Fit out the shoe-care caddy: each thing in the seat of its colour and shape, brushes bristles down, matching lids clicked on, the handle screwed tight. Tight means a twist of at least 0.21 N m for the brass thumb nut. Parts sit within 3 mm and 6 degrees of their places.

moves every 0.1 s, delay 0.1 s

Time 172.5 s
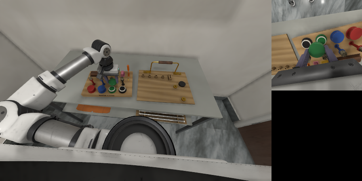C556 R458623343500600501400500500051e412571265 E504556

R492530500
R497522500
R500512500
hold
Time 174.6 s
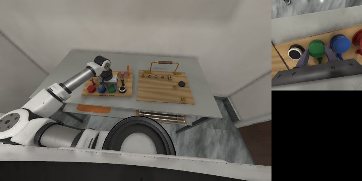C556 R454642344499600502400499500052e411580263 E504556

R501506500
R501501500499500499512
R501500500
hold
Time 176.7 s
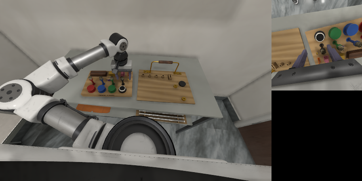C556 R482610352499600502400499500068e417557285 E504556

R556510507
R556510507
R555510507500500499500
R555510508
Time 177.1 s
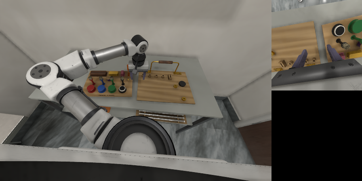C556 R505613355499600501400499500068e427557303 E504556

R555510508
R556511508
R556511507
R556511507
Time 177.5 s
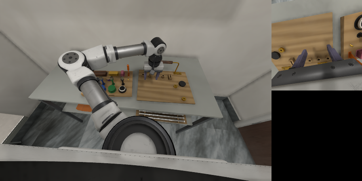C556 R528618358500600501400500500068e442557319 E504556

R556510508
R556510508
R556510507
R556510507
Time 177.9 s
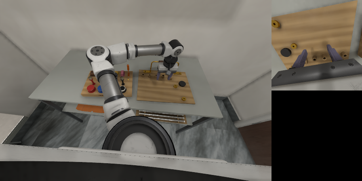C556 R551622361500600501400500500068e462559332 E504556

R556510508500500499500
R556510508
R555511508
R554511508
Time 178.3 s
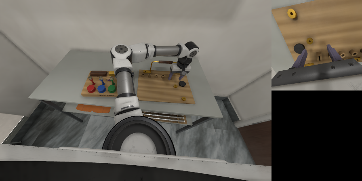C556 R573626364500600500400500500068e483562340 E504556

R548514507
R540516506
R525517504
R512515502
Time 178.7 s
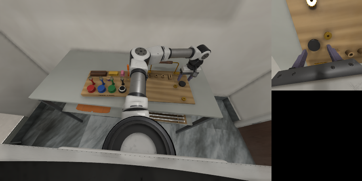C556 R592632367500600500400500500068e503566342 E504556

R502510501
R500504500500500500500
R499501500
hold
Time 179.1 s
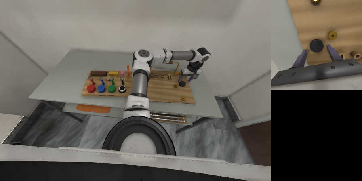C556 R593635367500600501400500500068e506569342 E504556

hold
R500500500
R500501500
R500509500
R500517500
R500520500
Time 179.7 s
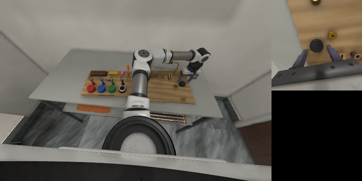C556 R593637367500600501400500500068e506569342 E504556

R500516500
R500510499
hold
R500500500
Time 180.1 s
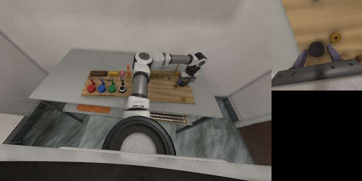C556 R593643367500600501400500500068e507573342 E504556

hold
hold
hold
R500500500500500500474
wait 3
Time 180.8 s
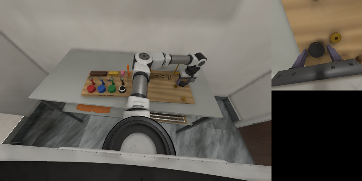C556 R593643367500600501400500500068e507573342 E504556

hold
hold
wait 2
R499490500
R496479500
